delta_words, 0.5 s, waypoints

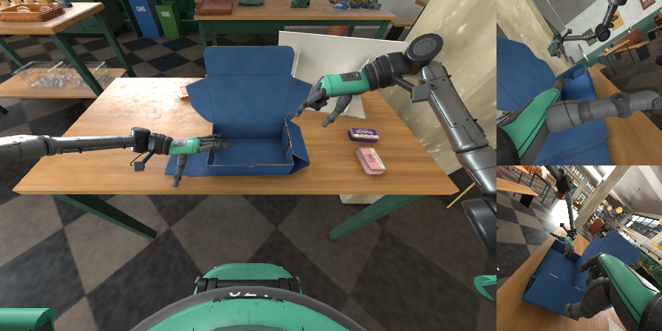R 176 292 371, -32 95 4, -94 -32 9, 47, tips 15 4 125, 15 89 126, 6 44 74, -10 40 66, -22 39 60. L -135 469 339, 55 83 -8, -83 54 -10, 96, tips 118 5 48, 17 -152 83, 4 -157 97, -22 -142 100, -34 -133 70. Base. Head 0 46. Camera 1263, 0 81 58, 100 0 0

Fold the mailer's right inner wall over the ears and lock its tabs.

R right 50 down 14 away 5 tipaway 4 ccw 4 tipleft 29 close 1t500501500i500500500m500500501r500500499l500500499 L left 2 down 11 tipnear 3 tipleft 1t499501500i501501501m501501502r500500500l500501503 B500500500
